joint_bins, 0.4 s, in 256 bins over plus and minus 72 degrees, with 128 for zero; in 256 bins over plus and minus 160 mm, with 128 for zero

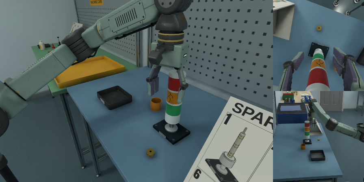R joints -32 112 73 79 70 110 92, 744 -109 195, 0 -1 -100, -55 83 -1, 77. Torso joints 602. Base. Camera 536 -465 429, 27 83 -49, 95 -32 -2

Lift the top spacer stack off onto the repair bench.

133 128 133 108 135 130 146 156 128 128 128 128
